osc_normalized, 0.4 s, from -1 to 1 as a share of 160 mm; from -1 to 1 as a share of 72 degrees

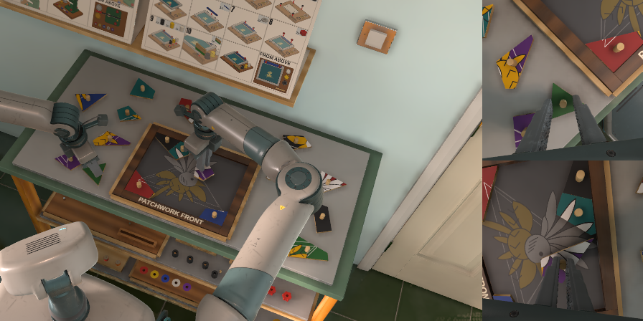R 662 -29 59, 0 1 -100, 95 -31 0, 12. L 534 254 50, 15 -12 -98, -59 -81 0, 36. Base. Camera -192 -312 1451, 54 11 -83, 34 -93 10

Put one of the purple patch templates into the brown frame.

[-0.004, 0.012, -0.042, 0.000, 0.000, 0.000, 1.00, -0.002, 0.000, -0.047, 0.000, 0.000, 0.000, 0.44, 0.000, 0.000, 0.000]
